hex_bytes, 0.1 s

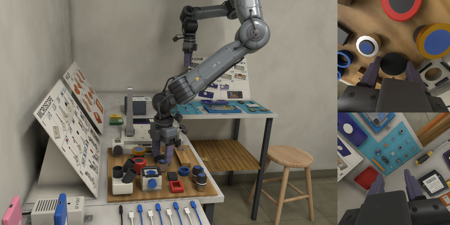R 120 253 1699, 0 100 0, -31 0 -95, 46. L -1 485 980, 0 100 0, -65 0 76, 57. Base. Camera 515, 2 31 95, 100 -5 0

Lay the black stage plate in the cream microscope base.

80080080080080080081E7EF8137DB7FC800812801800800800
